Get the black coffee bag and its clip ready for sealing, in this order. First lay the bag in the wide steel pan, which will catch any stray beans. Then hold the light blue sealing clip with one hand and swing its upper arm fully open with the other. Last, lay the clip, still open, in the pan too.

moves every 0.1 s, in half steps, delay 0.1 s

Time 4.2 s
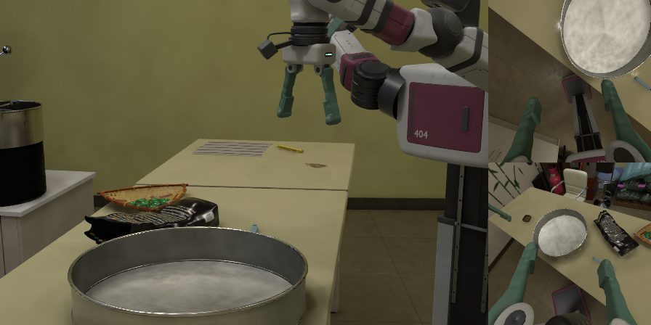C512 R538517632437567461480535591100e554506704 L525544533500600500433500574100e582506543

hold
R496500491498496499500
R485502477497490496500
R472502459495482493500
R460504442494476490500
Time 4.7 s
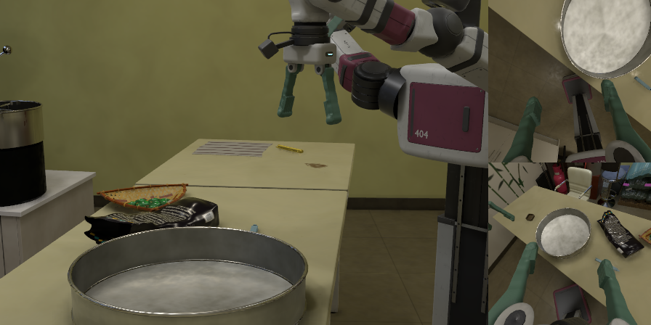C512 R535517628442568454474538589100e545507701 L526544534500600500433500574100e582506543

R455510425491470487500
R454516414489468483500
R447524415487476482500e424540455
R438534428489486483500e458536476
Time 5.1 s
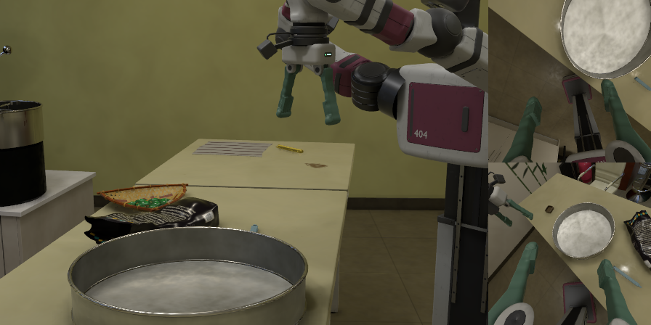C512 R525520612460570440462547580100e529512692 L525544533500600500433500574100e582507543

R432538452493500487500e478532491
R426540478496514494500e510502512
R420542495500522496500e512502513
R414548506502526496500e495518502
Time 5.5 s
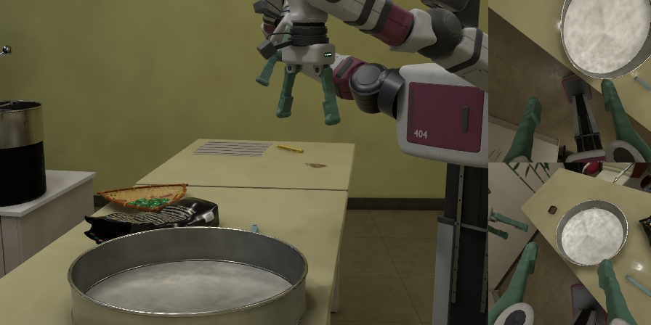C512 R509529603465571438469554579100e524517690 L525544533500600500433500574100e582507543

R410554510502526496500e478538491
R409560516505528496500e478542491
R414564523508528497500
R424566535512526499500
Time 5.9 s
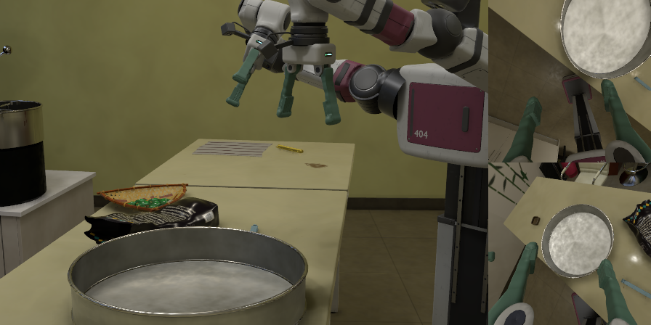C512 R488544607456574449489552585100e519527688 L525544533500600500433500574100e582507543

R431568543512524499500
R435568548513524500500
R440570552515524501500
R441572558515522501500
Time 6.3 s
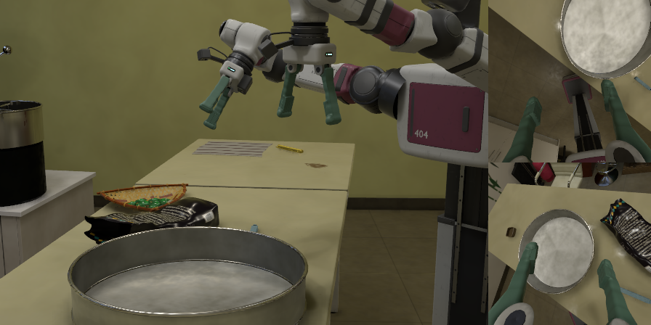C512 R473559616449579465505543590100e519532690 L526544533500600500433500574100e582507543

R446572562517520502500
R452570568518520500500
R462568570518520500500
R468568576521518502500
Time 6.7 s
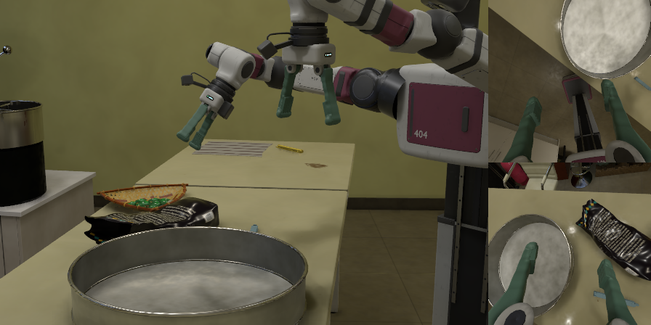C512 R463574629446582481517533593100e520535691 L525544533500600500433500574100e582507543

R473566580521516502500
R476564582522516500500
R481562585522514500500
R483562586522514500500
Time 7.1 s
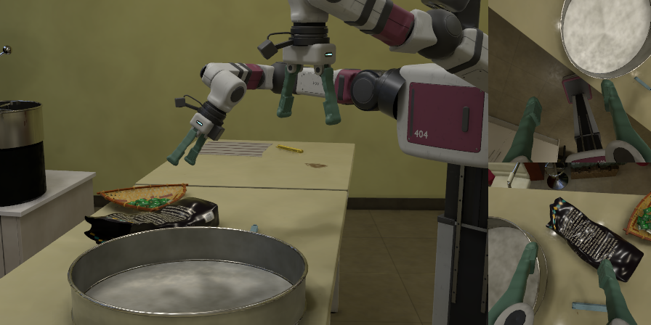C512 R456590649444583503530517594100e523540695 L525544533500600500433500574100e582507543

R485560582522514500500
R488554572521512499500
R490544560516510499500
R492530543511506501500
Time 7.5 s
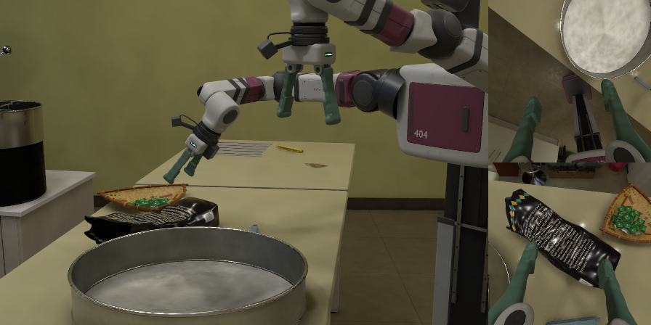C512 R453603665445581520538503592100e524547696 L525544533500600500433500574100e582507543

R494518524506504501500
R500508509
R502500501
hold
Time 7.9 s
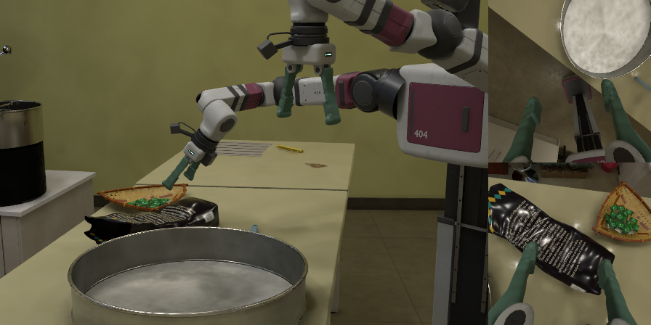C512 R453605669446581523540500592100e525549697 L525544533500600500433500574100e582507543

hold
hold
R495514502
R489532503
R483550507
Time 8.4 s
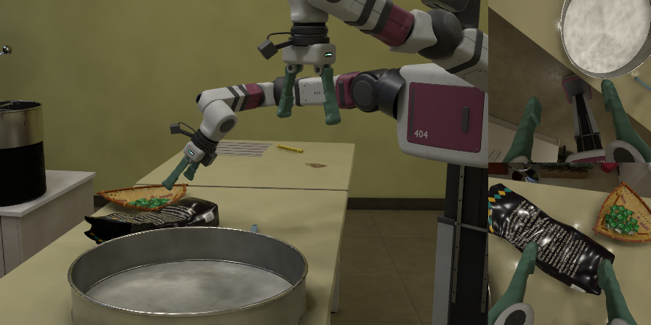C512 R452606669446581523540500592100e525550696 L526544533500600500433500574100e582507543

R480558508
R485556508
R488546505502500501500
R491540504
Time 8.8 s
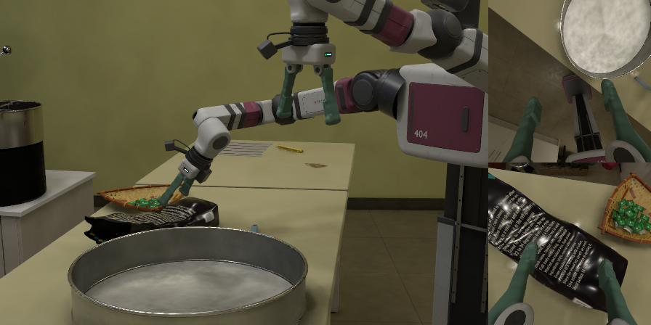C512 R448618671446581523540500592100e525562694 L525544533500600500433500574100e582507543

R492536503
R492536503
R494536504
R494530504
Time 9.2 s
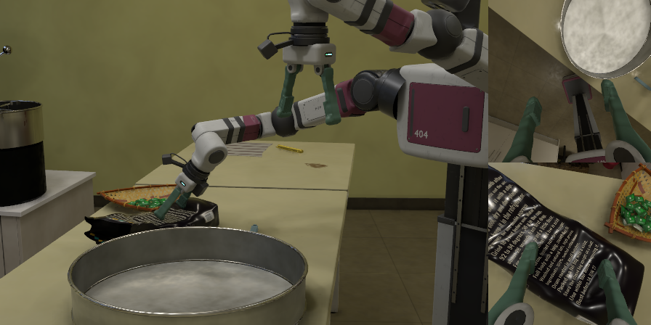C512 R446627671446581524540499592100e525569690 L525544533500600500433500574100e582507543

R495524502
R497514501
R499506502
hold
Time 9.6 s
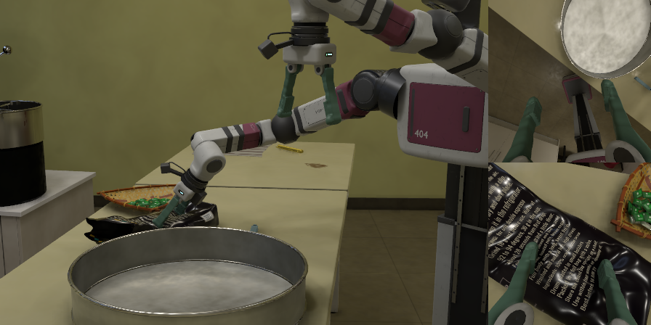C512 R445632672445580524540500592100e525572688 L526544533500600500433500574100e582507543

R499502502500500500490
R500502500500500500490
R502502501500500500490
hold
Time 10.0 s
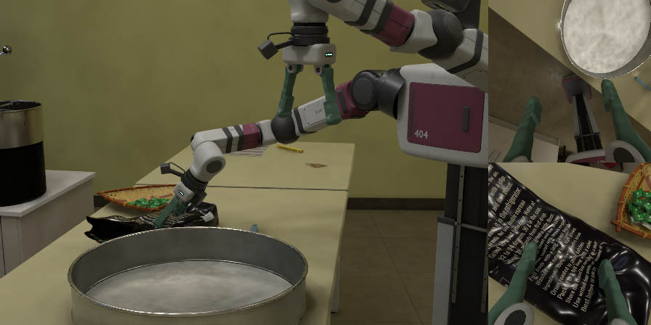C512 R445632672445580524540500592100e525572688 L526544533500600500433500574100e582507543

R499502502
R499502502500500500490
R500502500498500499490
R500500500500500500490
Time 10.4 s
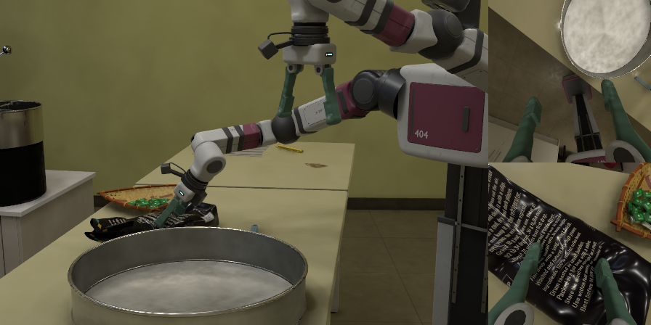C512 R445632672445580524540500592090e525572688 L526544533500600500433500574100e582507543

R499500502500500500490
R499502502500500500490
R499502502500500500490
R500502500500500500490
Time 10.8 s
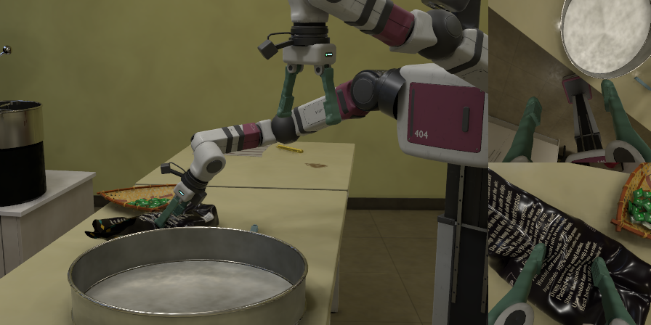C512 R445632672445580524539500592075e525572688 L526544533500600500433500574100e582507543

R500502500500500500490
R499504502500500500490
R499504502501500498490
R501504503501500498490
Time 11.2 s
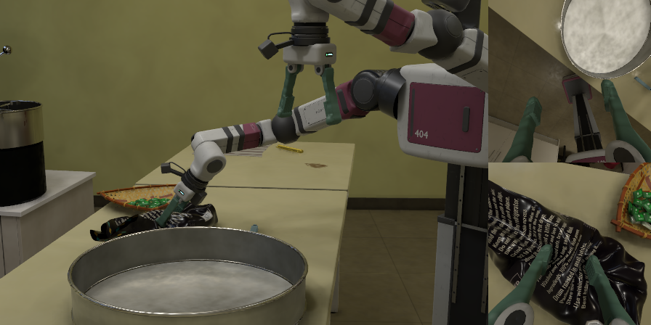C512 R445632672445580523540500592056e525572688 L526544533500600500433500574100e582507543

R499504502500500500490
R500504500500500500490
R500504500500500500490
R500504500500500500490
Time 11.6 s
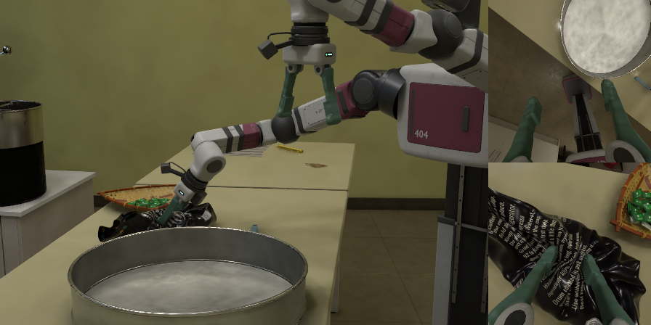C512 R445632672445580524540500592036e525572688 L526544533500600500433500574100e582507543

R500504500498500499490
R500504500498500499490
R498506499501500498490
R498506499501500498490
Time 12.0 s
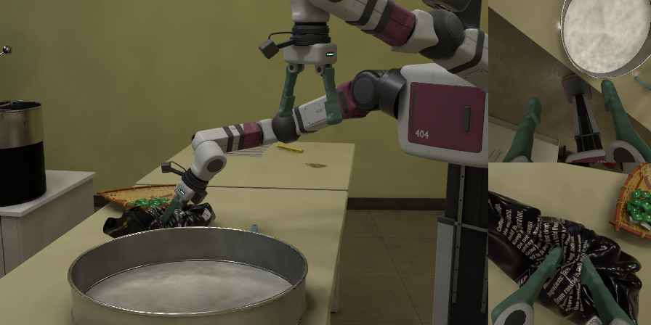C512 R445631672445580524540500592023e525572689 L526544533500600500433500574100e582507543

R498506499498500499490
R500506500498500499491
R500506500500500500494
R498506499500500500495
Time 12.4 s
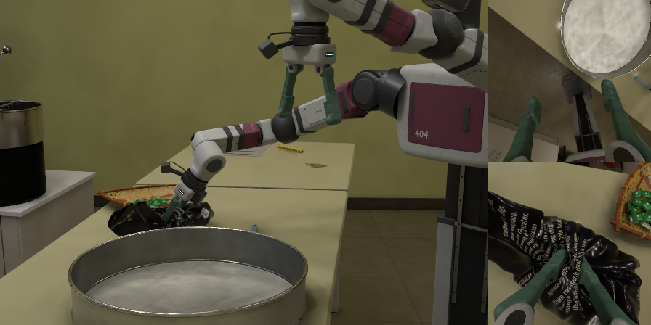C512 R445632672445580524540500592008e525572688 L526544533500600500433500574100e582507543

hold
hold
hold
hold
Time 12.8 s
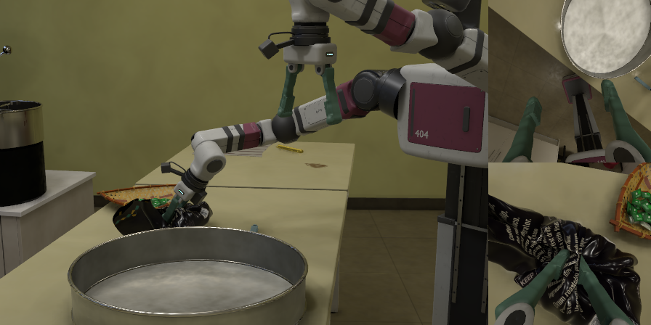C512 R445631672445580524540500592003e525572688 L526544533500600500433500574100e582507543

hold
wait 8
R501502498
hold
hold
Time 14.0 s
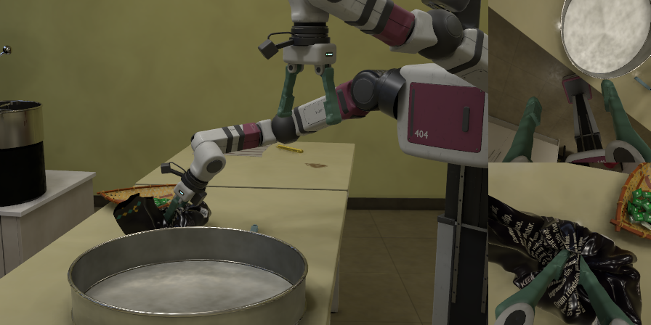C512 R445632672445580524540500592002e525572688 L526544533500600500433500574100e582507543

hold
hold
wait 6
R501484498
R504460497
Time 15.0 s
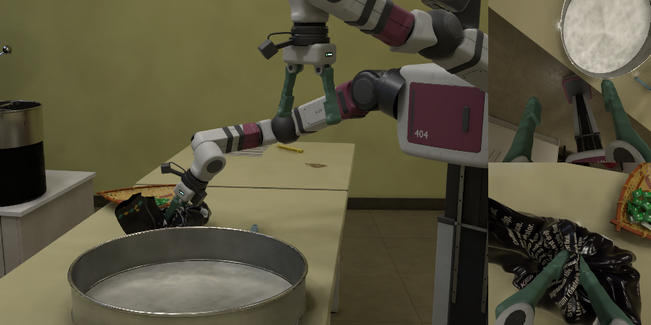C512 R445631672445580524540500592002e525572688 L526544533500600500433500574100e582507543

R505434498
R508416497
R510404494
R510398494
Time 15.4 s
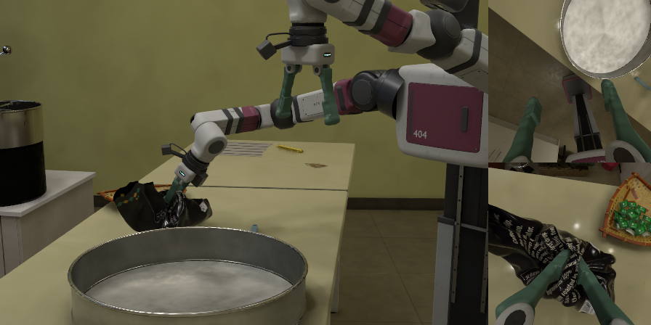C512 R446617672445580523540500592001e524563693 L525544534500600500433500574100e582507543

R510398494
R508404488500498500500
R501420467499490497500
R494440445497484496500
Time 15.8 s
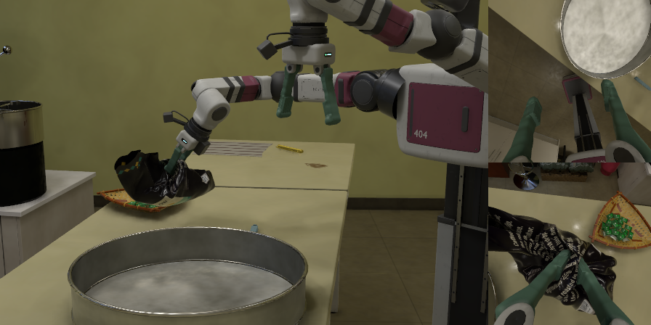C512 R448594668445581521537500593001e523544695 L525544534500600500433500574100e582507543

R489470438495482497500
R486494439495480497500
R484506431496476495500
R485508418497474496500
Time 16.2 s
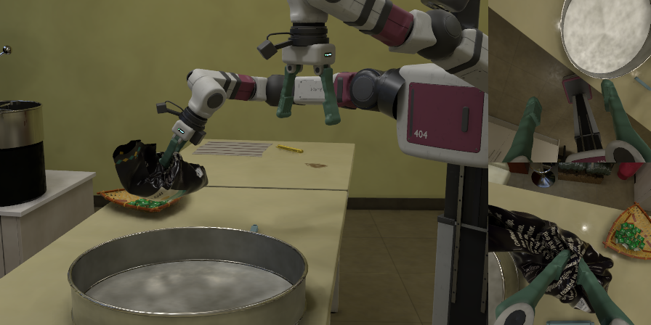C512 R445591653446583510522503598001e518550689 L525544533500600500433500574100e582507543

R490504405496472498500
R495498396496470498500
R498492394496468498500
R503488394498468499500
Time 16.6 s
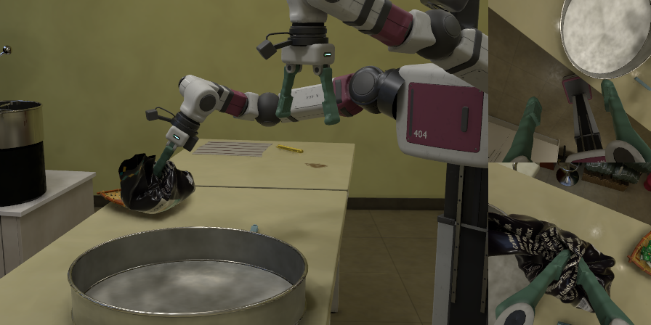C512 R442592631447585495499505600001e512560675 L525544533500600500433500574100e582507543

R506484395498470499500 Le503494504
R511482395500470500500
R516476398499470502500
R520472400499470502500
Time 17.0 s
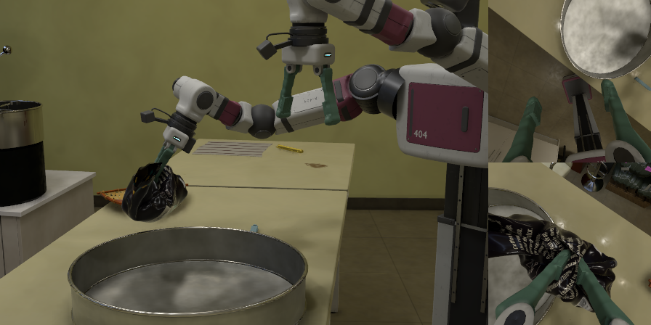C512 R444589608450585483476505597001e508565660 L525544533500600500433500574100e582507543

R523468402501468503500
R527466404503470504500
R528464405503470504500
R529464407501470503500
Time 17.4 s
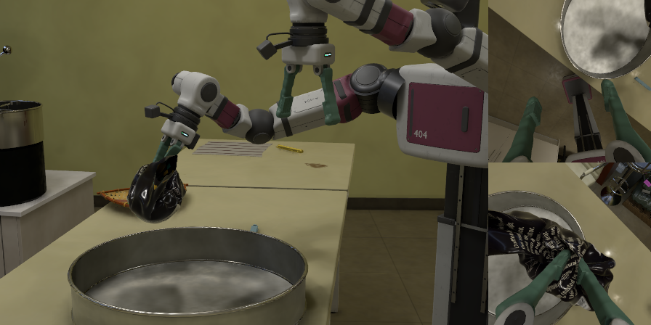C512 R449582586453584473454502589001e506564644 L525544533500600500433500574100e582507543

R528464413501472503500
R526468423503476504500
R519476445501482503500
R513484466499488502500
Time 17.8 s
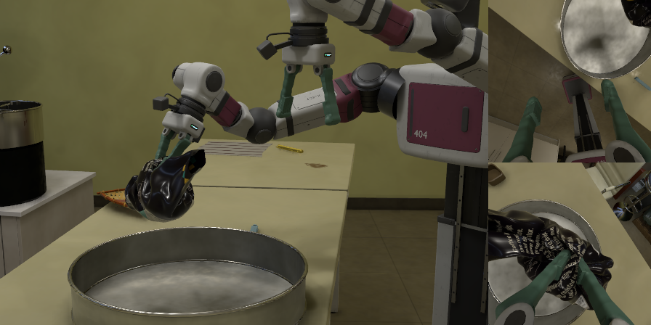C512 R454577570457584467439500579001e506562633 L525544533500600500433500574100e582507543

R507490486499494502500
R504494497
hold
hold
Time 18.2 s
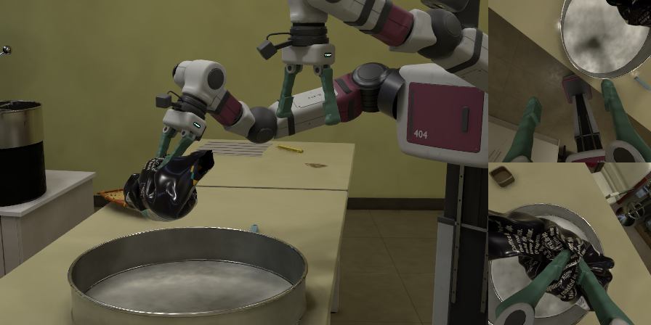C512 R455575567458584465436500577001e506561629 L525544533500600500433500574100e582507543

hold
hold
hold
R504494502
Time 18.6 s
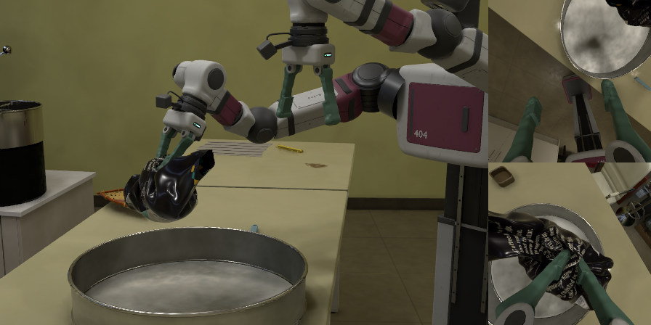C512 R455576567458584465436500577001e506561629 L525544533500600500433500574100e582507543

hold
hold
hold
hold
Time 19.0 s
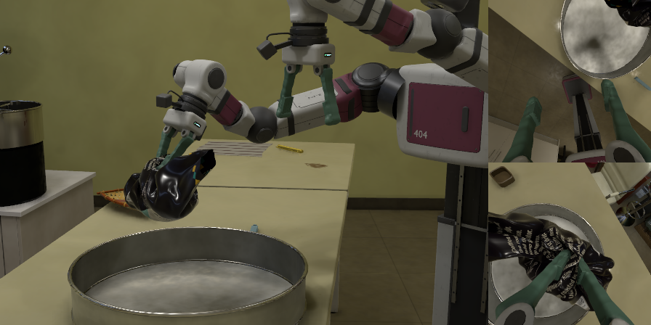C512 R455575567458584465436500577001e506561629 L525544533500600500433500574100e582507543

hold
hold
hold
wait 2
R504516500
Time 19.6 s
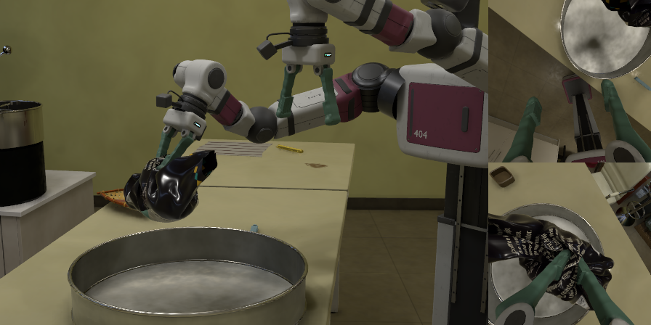C512 R455575567458584465436500577001e506561629 L525544533500600500433500574100e582507543

R504540500
R502564501
R499578502
R501588503
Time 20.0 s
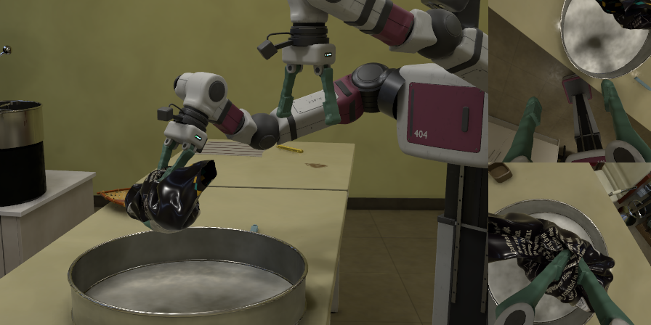C512 R455584567458584465436500577001e508566631 L525544533500600500433500574100e582507543

R503588499
R503588499
R504582502
R504566502
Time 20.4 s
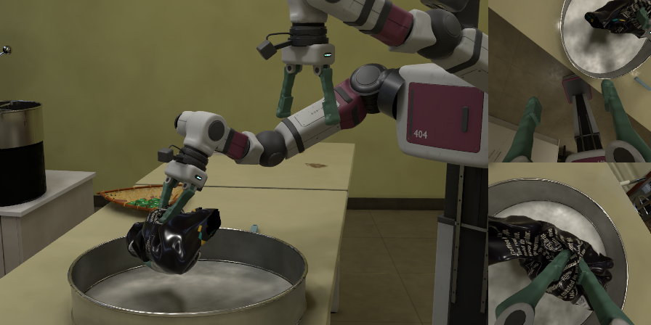C512 R455605567458584465436500577001e513577632 L525544533500600500433500574100e582507543

R502552501
R502542501
R502538501
R504536502
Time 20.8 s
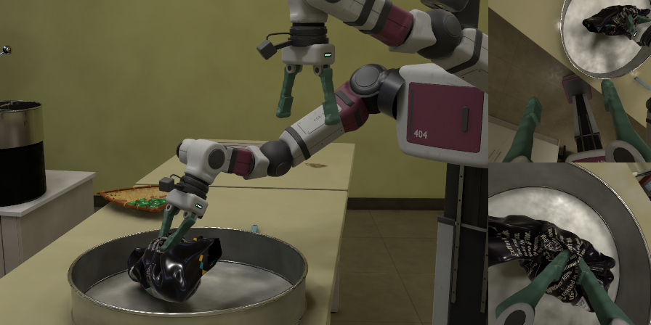C512 R455619567458584465436500577000e516583633 L525544533500600500433500574100e582507543

R502532501500500500540
R500520500500500500540
R500506500500500500540
R501500503500500500540
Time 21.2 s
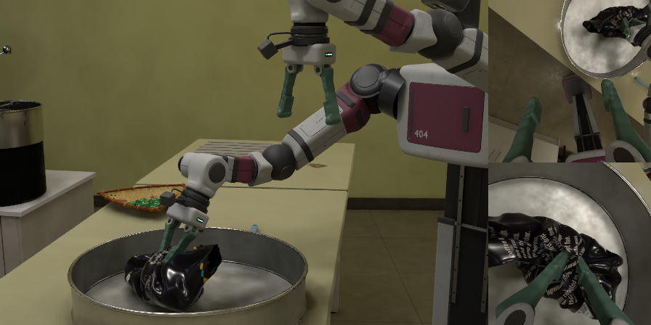C512 R455625567458583465436500577004e517584632 L525544533500600500433500574100e582507543

R501500503500500500540
R499500502500500500540
R500500500
hold
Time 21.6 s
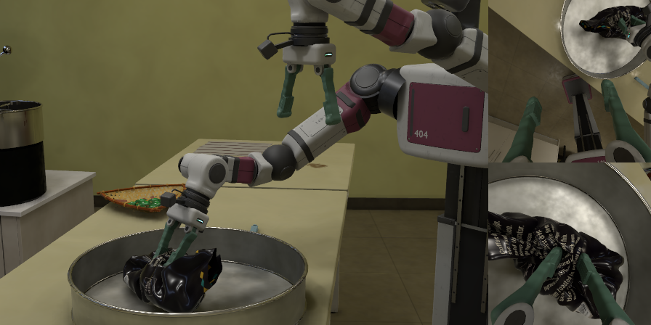C512 R455625567458583464436500577032e517584632 L525544533500600500433500574100e582507543

hold
hold
hold
hold
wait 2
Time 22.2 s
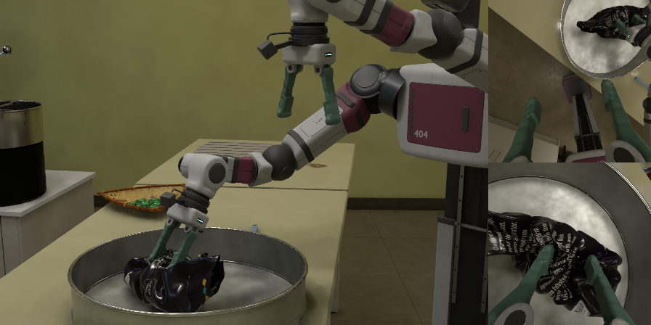C512 R455625567458583465436500577054e518584632 L525544533500600500433500574100e582507543

R498500499
hold
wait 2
R505478503
R510456507
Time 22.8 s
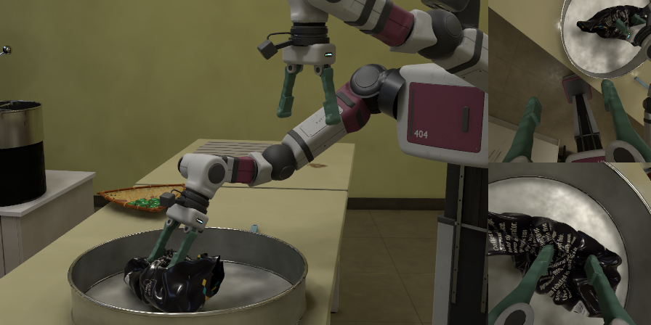C512 R455624567458583465436500577055e517584633 L525544533500600500433500574100e582507543

R512434511
R516416513
R519406516501502498500
R519410525500506496490
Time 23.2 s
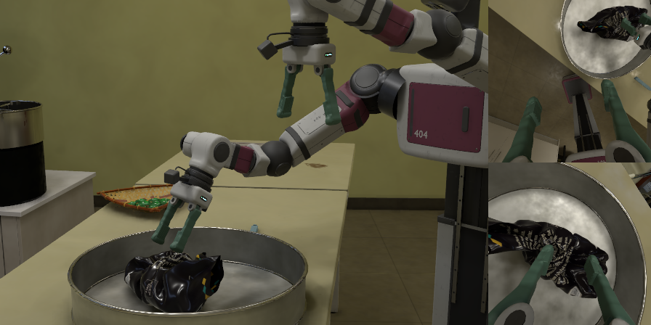C512 R458608570458583465436500577055e514580637 L525544533500600500433500574100e582507543

R517436547498520490500
R516470571495536484500
R510508590491548478500
R509536601491556473500
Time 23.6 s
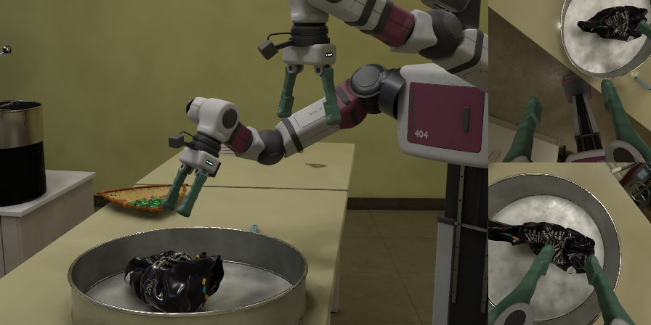C512 R462597579458585469449506586055e511576643 L526544533500600500433500574100e582507543

R513544606493562474500
R518542606495564475500
R525538605496564478500
R530534605497566479500
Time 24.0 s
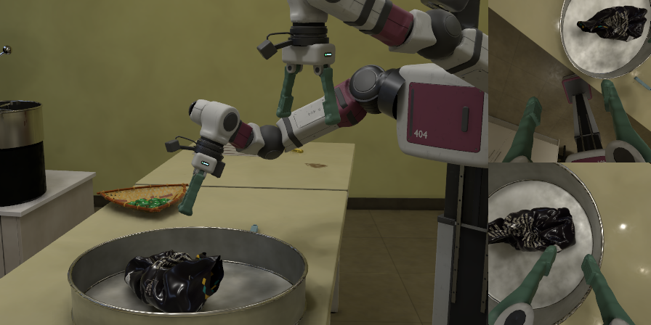C512 R465607605465592483501518598045e514576665 L525544533500600500433500574100e582507543

R534530605499568479500
R541526604500568482500
R546520604504570484500
R551514602507572486500
